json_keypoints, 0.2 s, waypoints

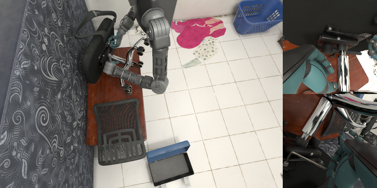R 305 -47 760, 95 -19 -26, 3 85 -53, 0, tips 17 38 107, 19 51 108, 7 45 63, -10 43 56. L 288 93 697, -69 -38 -62, -73 42 55, 22, tips 15 -28 124, 21 -66 126, 4 -66 125, -12 -66 122. Base. Camera 322 795 1839, -12 -32 -94, -95 32 1
{"right": {"points": [191.7, -24.2, 791.0, 305.0, -55.9, 765.4, 305.6, -38.9, 754.8], "thumb": [17.2, 38.2, 106.6], "index": [19.4, 51.0, 108.4], "middle": [6.6, 45.1, 62.9], "ring": [-9.9, 43.3, 55.6]}, "left": {"points": [369.8, 138.3, 771.1, 272.2, 101.7, 708.1, 302.9, 84.0, 685.0], "thumb": [15.2, -28.5, 124.3], "index": [21.0, -65.6, 125.7], "middle": [4.1, -66.0, 125.2], "ring": [-12.4, -66.2, 121.7]}, "base": [0.0, 0.0, 0.000]}

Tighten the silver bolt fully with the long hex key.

{"right": {"points": [192.0, -24.7, 790.3, 305.4, -56.2, 764.9, 306.0, -39.2, 754.3], "thumb": [20.4, 56.3, 92.1], "index": [22.0, 36.3, 98.9], "middle": [6.6, 45.2, 63.8]}, "left": {"points": [370.1, 138.8, 771.3, 272.5, 102.3, 708.2, 303.2, 84.6, 685.2], "thumb": [15.2, -28.2, 124.4], "index": [20.9, -65.6, 125.8], "middle": [4.1, -65.7, 124.4], "ring": [-12.5, -65.6, 121.7]}}
